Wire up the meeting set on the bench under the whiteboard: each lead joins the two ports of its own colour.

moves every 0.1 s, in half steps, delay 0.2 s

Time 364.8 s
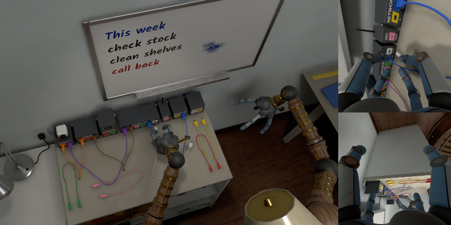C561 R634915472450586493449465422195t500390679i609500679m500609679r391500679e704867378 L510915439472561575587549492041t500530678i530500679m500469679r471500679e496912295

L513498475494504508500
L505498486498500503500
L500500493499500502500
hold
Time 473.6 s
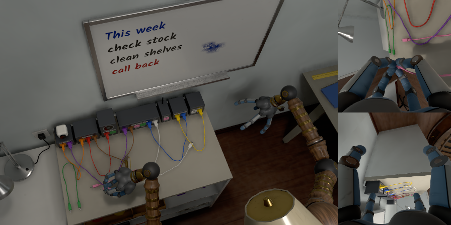C561 R634915472450587493449465422195t500390679i609500679m500609679r391500679e704867378 L443906364422561487531556577004t500516676i508503671m498492671r484495677e508918284

L514472505i493497496e522498525
L515474506500502500500t500492496i497497499m502503499r512510493e522498525
L515474506t500494497i500497500m502500500r510510495e523498523
L517474504499502502500t500493496e523498523
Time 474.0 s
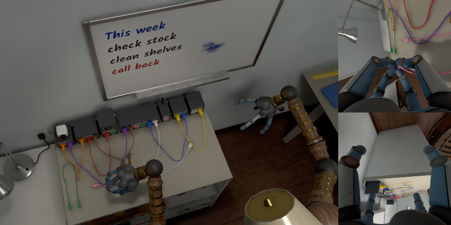C561 R634915472450587493449465422195t500390679i609500679m500609679r391500679e704867378 L447900365422562488533556576005t500517677i508503672m498492672r483496677e513918290

L518472505500504503500e521498522
L517474507e522498525
L515474506499502502500e521496527
L519468508499502502500e522494528
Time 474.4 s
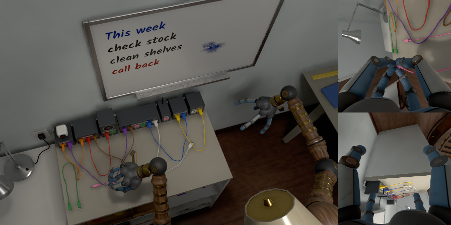C561 R634915472450587493449465422195t500390679i609500679m500609679r391500679e704867378 L451895367421561490534556576008t500517677i510502673m499490673r483496678e518918294

L525460510500504503500e527492531
L531456512499504504500e529492532
L534454511498504506500e528490534
L540440516499506509500e529486539
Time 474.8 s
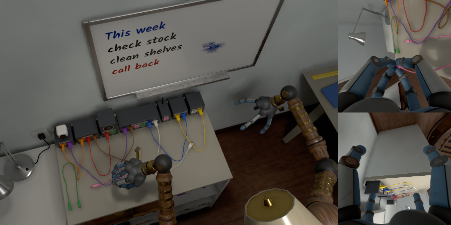C561 R634915472450587493449465422195t500390679i609500679m500609679r391500679e704867378 L456886370420559492535557574008t500517677i510502673m499490673r483496678e524916301

L547424520501508513500e531484546
L548414522501508516500t500491495i496498498m501504498r512511493e540482547
L545412519499508519500t500489494i493498496m501507496r515511491e548480543
L537408514500510522500t500487493i490498494m501510494r518511489e538482536
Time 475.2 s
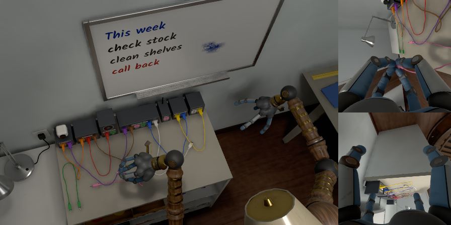C561 R634915472450587493449465422195t500390679i609500679m500609679r391500679e704867378 L467868375414551498534561572007t500517677i510502673m499490673r483497678e531913310

L526404508500510524500t500485491i488498492m502512492r521511486
L513402502501510527500t500483489i486498490m502514490r524511484
L503400500501510527500t500481488i484497489m502516489r526511482
L500400497502510526500i485497489
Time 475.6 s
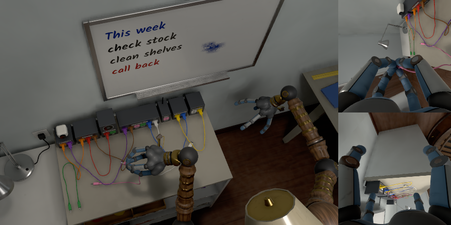C561 R634915472450587493449465422195t500390679i609500679m500609679r391500679e704867378 L473846378406534505528566569004t500517677i507503671m498493671r483496677e537909317

L498400496503512527500t500483489
L496398495503510527500
L496398495503510524500
L498400496502510521500
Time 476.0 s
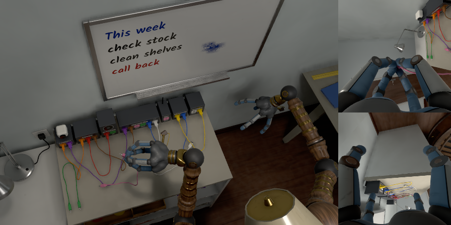C561 R634915472450587493449465422195t500390679i609500679m500609679r391500679e704867378 L473822378402517513521570569004t500517677i507503671m497493671r483496677e538905323

L497406498503508517500
L495416497504506512500
L496426495503504510500
L498438496501504506500
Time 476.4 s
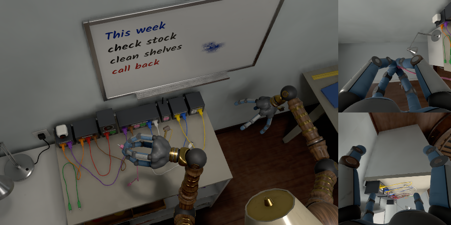C561 R634915472450586493449465422195t500390679i609500679m500609679r391500679e704867378 L472802378402506519518570569004t500517677i507503671m497493671r483496677e538898334

L498452496500504503500
L498472496500502503500
hold
Lt500485490i488497491m503512491r524513484
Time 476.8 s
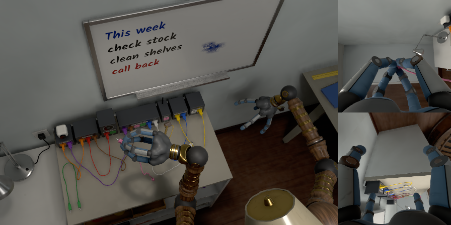C561 R634915472450587493449465422195t500390679i609500679m500609679r391500679e704867378 L473794378402504521518571569004t500517677i507503671m497493671r483496677e538892341

Lt500489494i494497496m503506496r518513489
hold
Lt500487492r517513489
Lt500492495i500496500m502499500r510510494
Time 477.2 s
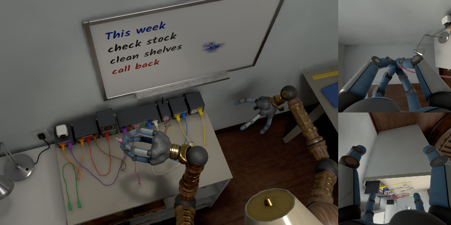C561 R634915472450587493449465422195t500390679i609500679m500609679r391500679e704867378 L472794378402504521517571569005t500517677i508504672m498493671r483497677e538892341

hold
Lm502500500
hold
hold
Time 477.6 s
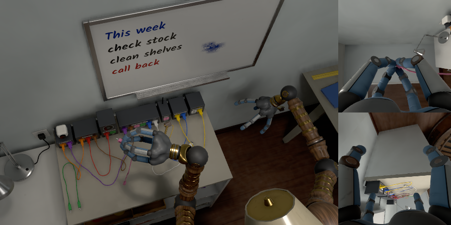C561 R634915472450587493449465422195t500390679i609500679m500609679r391500679e704867378 L472794378402504521517571569008t500518677i510502673m498490673r483497677e538892341

hold
hold
hold
hold
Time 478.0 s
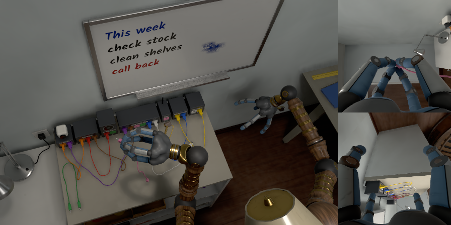C561 R634915472450587493449465422195t500390679i609500679m500609679r391500679e704867378 L472794378402504521517571569008t500518677i510502673m498490673r483497677e538892341

hold
hold
hold
hold
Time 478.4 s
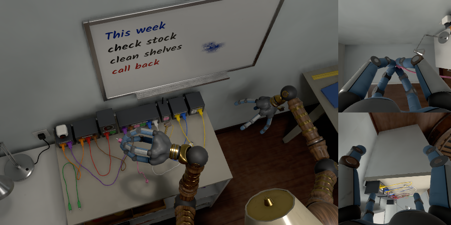C561 R634915472450587493449465422195t500390679i609500679m500609679r391500679e704867378 L472794378402504521517571569008t500518677i510502673m498490673r483497677e538892341

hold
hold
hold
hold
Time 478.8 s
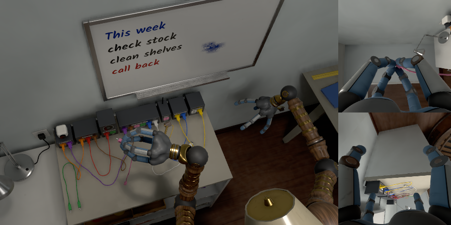C561 R634915472450587493449465422195t500390679i609500679m500609679r391500679e704867378 L472794378402504521517571569008t500518677i510502673m498490673r483497677e538892341

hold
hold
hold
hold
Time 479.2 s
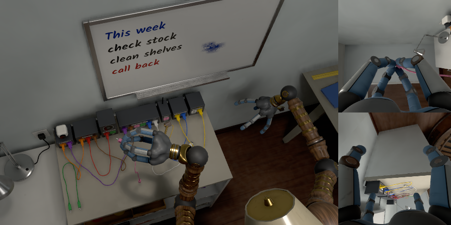C561 R634915472450587493449465422195t500390679i609500679m500609679r391500679e704867378 L472794378402504521517571569008t500518677i510502673m498490673r483497677e538892341

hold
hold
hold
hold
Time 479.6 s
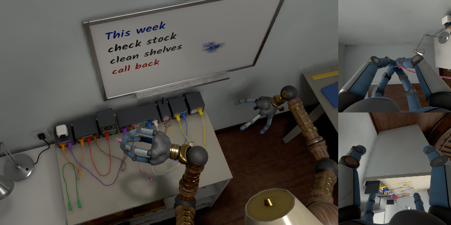C561 R634915472450587493449465422195t500390679i609500679m500609679r391500679e704867378 L472794378402504521517571569008t500518677i510502673m498490673r483497677e538892341

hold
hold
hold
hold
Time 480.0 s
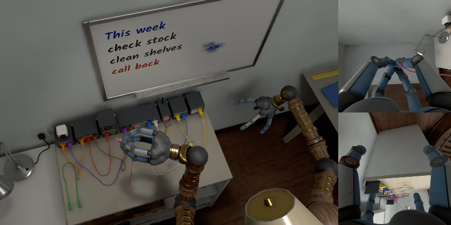C561 R634915472450587493449465422195t500390679i609500679m500609679r391500679e704867378 L472794378402504521517571569008t500518677i510502673m498490673r483497677e538892341

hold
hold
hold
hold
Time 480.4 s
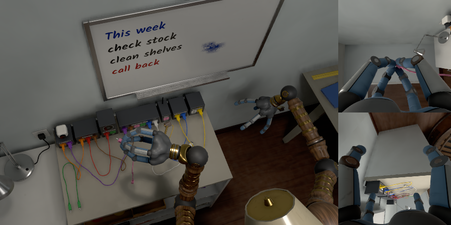C561 R634915472450587493449465422195t500390679i609500679m500609679r391500679e704867378 L472794378402504521517571569008t500518677i510502673m498490673r483497677e538892341

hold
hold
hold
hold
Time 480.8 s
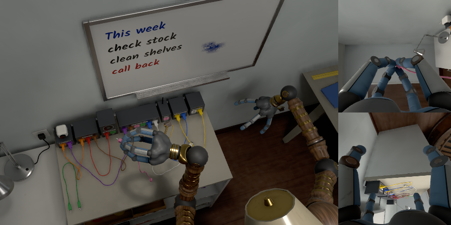C561 R634915472450587493449465422195t500390679i609500679m500609679r391500679e704867378 L472794378402504521517571569008t500518677i510502673m498490673r483497677e538892341

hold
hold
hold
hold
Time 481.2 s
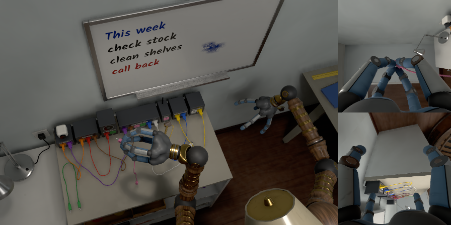C561 R634915472450587493449465422195t500390679i609500679m500609679r391500679e704867378 L472794378402504521517571569008t500518677i510502673m498490673r483497677e538892341

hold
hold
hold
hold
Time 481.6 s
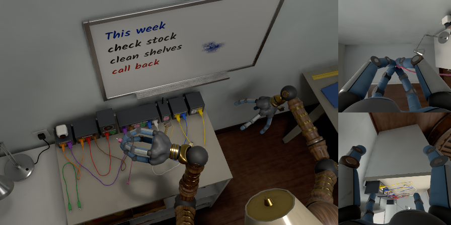C561 R634915472450587493449465422195t500390679i609500679m500609679r391500679e704867378 L472794378402504521517571569008t500518677i510502673m498490673r483497677e538892341

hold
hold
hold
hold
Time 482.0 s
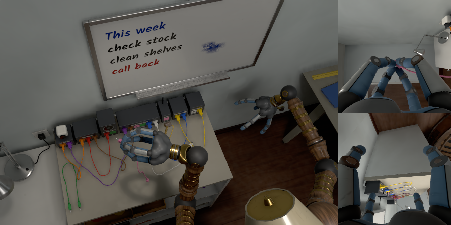C561 R634915472450587493449465422195t500390679i609500679m500609679r391500679e704867378 L472794378402504521517571569008t500518677i510502673m498490673r483497677e538892341

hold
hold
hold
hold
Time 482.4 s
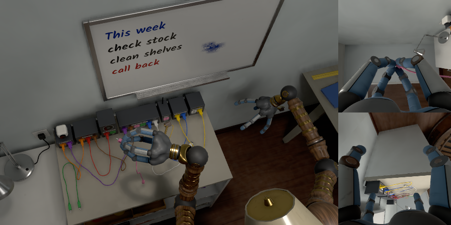C561 R634915472450587493449465422195t500390679i609500679m500609679r391500679e704867378 L472794378402504521517571569008t500518677i510502673m498490673r483497677e538892341

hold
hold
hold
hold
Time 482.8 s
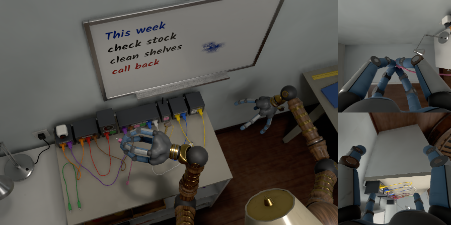C561 R634915472450587493449465422195t500390679i609500679m500609679r391500679e704867378 L472794378402504521517571569008t500518677i510502673m498490673r483497677e538892341

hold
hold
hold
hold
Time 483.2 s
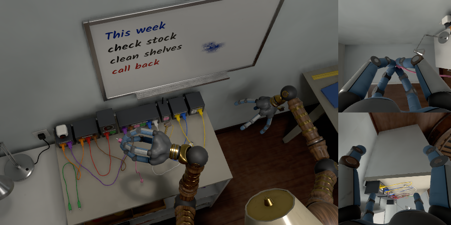C561 R634915472450587493449465422195t500390679i609500679m500609679r391500679e704867378 L472794378402504521517571569008t500518677i510502673m498490673r483497677e538892341

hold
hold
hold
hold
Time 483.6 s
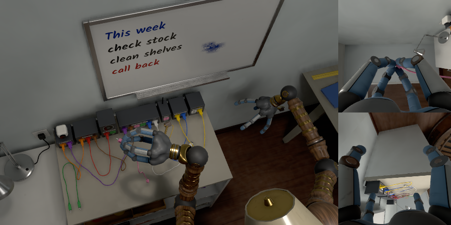C561 R634915472450587493449465422195t500390679i609500679m500609679r391500679e704867378 L472794378402504521517571569008t500518677i510502673m498490673r483497677e538892341

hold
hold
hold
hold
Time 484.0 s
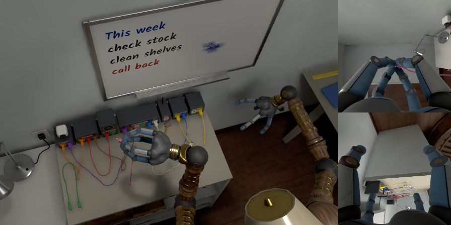C561 R634915472450587493449465422195t500390679i609500679m500609679r391500679e704867378 L472794378402504521517571569008t500518677i510502673m498490673r483497677e538892341

L497498500
L485498519
L473498539
L464500555
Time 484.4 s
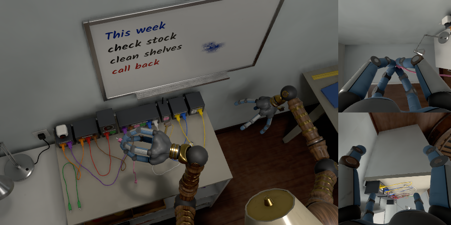C561 R634915472450586493449465422195t500390679i609500679m500609679r391500679e704867378 L471794380402504521517571568008t500518677i510502673m498490673r483497677e537892341

L459500566t500491495i497498498m502504498r512510493
L453500574t501489494i494498496m502507496r516510491
L449502579t501487493i491498494m501510494r519510489
L451508578t501485491i488498492m501512492r521510486
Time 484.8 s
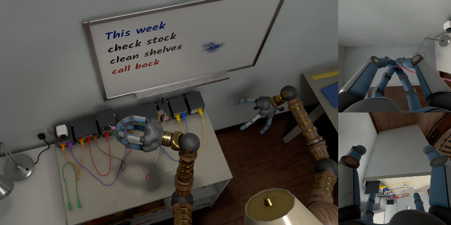C561 R634915472450587493449465422195t500390679i609500679m500609679r391500679e704867378 L461794397402504520517571569007t500517677i509502672m499491672r483497677e533888345

L456516570t501483490i486498491m502514491r524511485
L468524556t501481488i485497489m502516489r526511482
L485530543
L507536525t501483489
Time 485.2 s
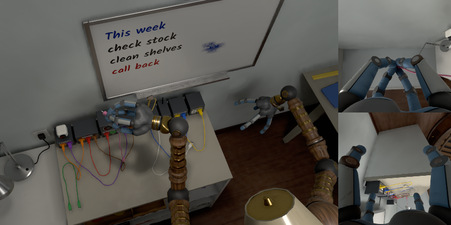C561 R634915472450587493449465422195t500390679i609500679m500609679r391500679e704867378 L453798412402504520517571569004t500517677i507504671m498493671r483497677e529886348

L531544507t501485491i489496492m502512492r523511485
L551548494t501487492i491496494m502509494r520511487
L565548484t501489494i494496496m503506496r518512489
L574554481t501486492i492496495m503508495r519512488
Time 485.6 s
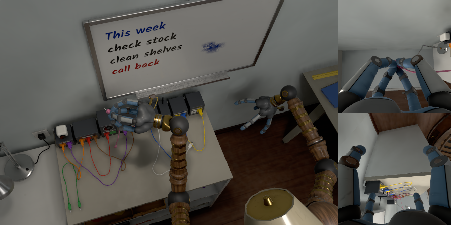C561 R634915472450587493449465422195t500390679i609500679m500609679r391500679e704867378 L461809414402504521517571569004t500517677i507504671m498493671r483497677e532891342

L580560480t501484490i489497493m502511493r522512486
L580560480t501482489i486497491m502514491r525511484
L580562480t501481488i485496490m502515490r526511483
L579566482500502497500
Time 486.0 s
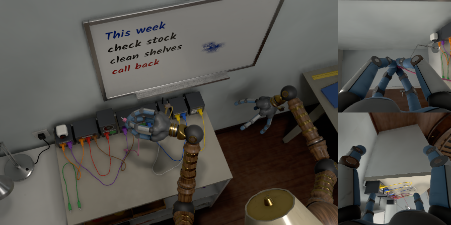C561 R634915472450586493449465422195t500390679i609500679m500609679r391500679e704867378 L479822410402503521517571569004t500517677i507504671m498493671r483497677e538900332

L576570485500504497500t501483489r526512482
L570574490499508494500
L566578497497512490500
L561580504496516488500
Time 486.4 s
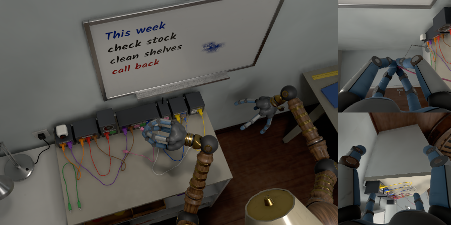C561 R634915472450586493449465422195t500390679i609500679m500609679r391500679e704867378 L494836408403505526522571567004t500517677i507504671m497493671r483497677e542907320

L556582510496520485500
L550584516494526484500
L545584519493530483500
L539582525490530483500
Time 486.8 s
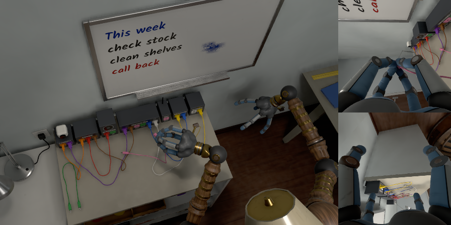C561 R634915472450586493449465422195t500390679i609500679m500609679r391500679e704867378 L508855411410516540539570560004t500517677i507504671m497493671r483497677e543912309

L534580528490530483500
L527576531490532483500
L522574535489534485500
L516572536487532484500
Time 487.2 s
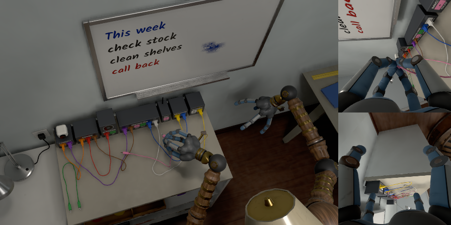C561 R634915472450587493449465422195t500390679i609500679m500609679r391500679e704867379 L517876420426531560562567541004t500517677i507504671m497493671r483497677e541916300

L514572539486532485500
L511570544485534487500
L507572546485534487500
L503574551485534487500
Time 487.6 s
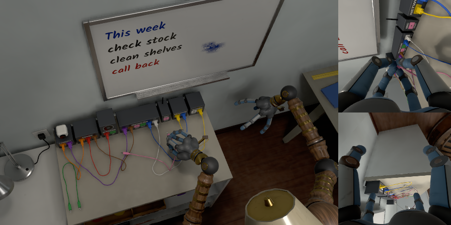C561 R634915472450587493449465422195t500390679i609500679m500609679r391500679e704867379 L522894430446546571575564516004t500517677i507504671m497493671r483497677e538918295

L500574556485532490500
L495572560486530492500r526513483
L492570560486526492500
L490560556490520493500
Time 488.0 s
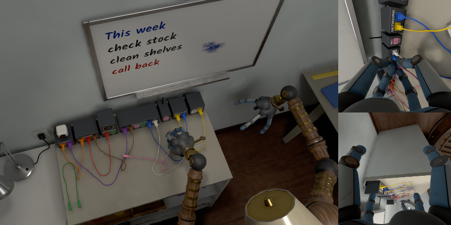C561 R634915472450587493449465422195t500390679i609500679m500609679r391500679e704867378 L523909441464556575580559494004t500517677i507504671m497493671r483497677e535917297

L487548547493514495500
L486536534497508498500
L489522526500504500500
L493512517500502500500
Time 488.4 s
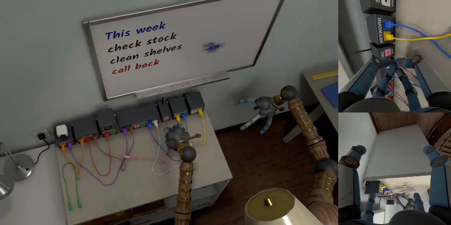C561 R634915472450587493449465422195t500390679i609500679m500609679r391500679e704867378 L521922452474562574581556482004t500517677i507504671m497494671r483497677e534916303

L494506508500502500500t501485491i489496492m503511492r523514485
L496502502t501489494i494496496m503506496r517513489
L497500500t501489494
Li497496498m503503498r514511491
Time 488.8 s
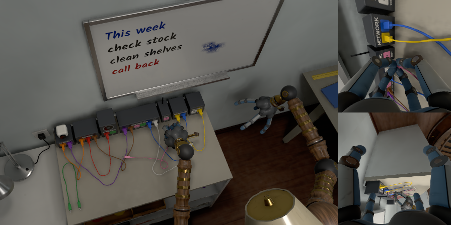C561 R634915472450587493449465422195t500390679i609500679m500609679r391500679e704867378 L520924455475562574581556481004t500517677i507504671m497493671r483497677e534915304

Lt501492495i500496500m502499500r510509494
Lt501492495
Lt501492495
Lm502502499
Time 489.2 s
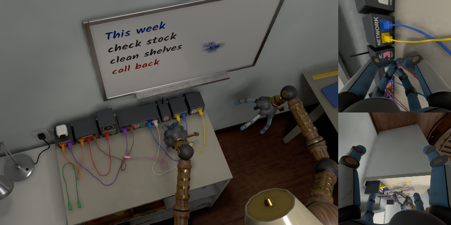C561 R634915472450587493449465422195t500390679i609500679m500609679r391500679e704867378 L520924455475562575581556481007t500518677i509502672m498491672r482497677e534915304

hold
hold
L498496499
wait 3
L495500514497496498500
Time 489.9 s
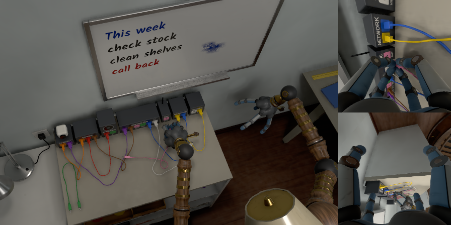C561 R634915472450587493449465422195t500390679i609500679m500609679r391500679e704867378 L520924455475562575581556481008t500517677i510502673m499490673r483497677e534915304

L491500530495492497500
L490498532494492498500t501491495i497498498m501504498r512510493
L492500526494494498500t501492496i498498499m501503499r510510494
L495498518t501492496
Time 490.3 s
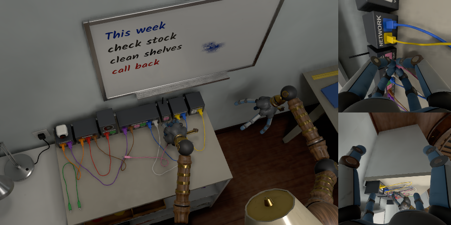C561 R634915472450587493449465422195t500390679i609500679m500609679r391500679e704867378 L519924461472565571582554483008t500517677i510502673m499490673r483497677e534912311

L495498511t501492496
L495496507
L495498504t501491495
L495498504t501491495
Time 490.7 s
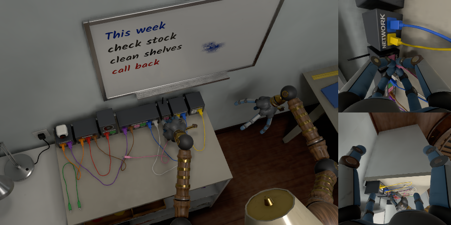C561 R634915472450587493449465422195t500390679i609500679m500609679r391500679e704867378 L518924464472566570583553483008t500518677i510502673m498490673r482497677e534910315

L498498503
L499498502
L497498500
L497498500
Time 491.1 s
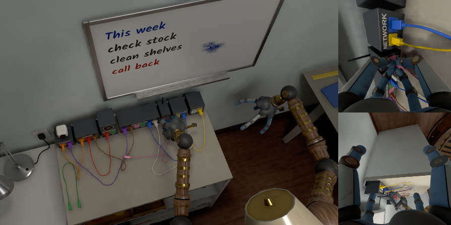C561 R634915472450586493449465422195t500390679i609500679m500609679r391500679e704867378 L517924465472566570583553483008t500518677i510502673m498490673r482497677e534910316

hold
hold
L497500500t501489493i493498496m502507495r516510491
L498502503t501486492i489498493m502511493r520510488
L497500505t501484490i486498491m502514490r523510485
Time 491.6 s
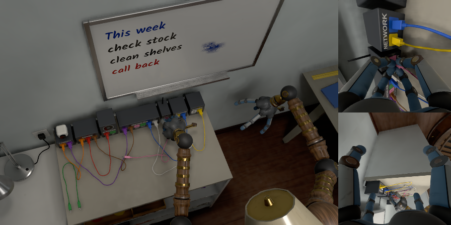C561 R634915472450587493449465422195t500390679i609500679m500609679r391500679e704867378 L517924466472566570583553483008t500518677i510502673m498490673r482497677e534909317

L497498505t501482489i485498489m502516489r526510483
L497498505t501480487i483497487m502518487r529510480
L497500505t501480487
L497500505t501481488
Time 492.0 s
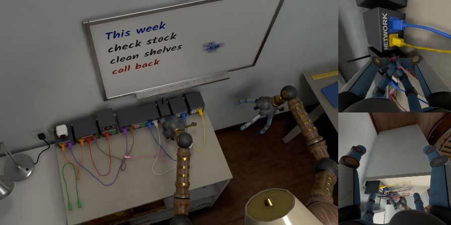C561 R634915472450587493449465422195t500390679i609500679m500609679r391500679e704867378 L517925467472566570583553483004t500517676i507504671m497493671r483497677e534909318

L497500505t501481489
L495500507
L496500509
hold
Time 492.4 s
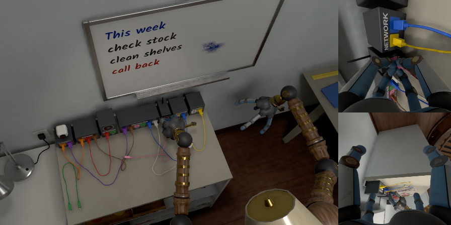C561 R634915472450587493449465422195t500390679i609500679m500609679r391500679e704867378 L517925467472566570583553483004t500517676i507504671m497493671r483497677e534909318

L497500505
L497500505
hold
hold
L497500500t501485491i488496492m503512492r523511485
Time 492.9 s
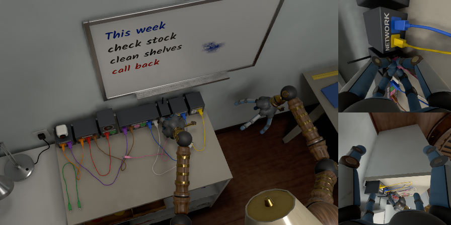C561 R634915472450587493449465422195t500390679i609500679m500609679r391500679e704867378 L517925468472566570583553483004t500517677i507504671m497493671r483497677e534908319

L498500499t501489494i493497495m502508495r516504491
L500498497t500496498i497499498m501503498r506503497
Lt500501500i500500499m500499500r500501500
L500496497t500501500i501500500r499501500
L499494494t500502500i501500500m500499500r499501500
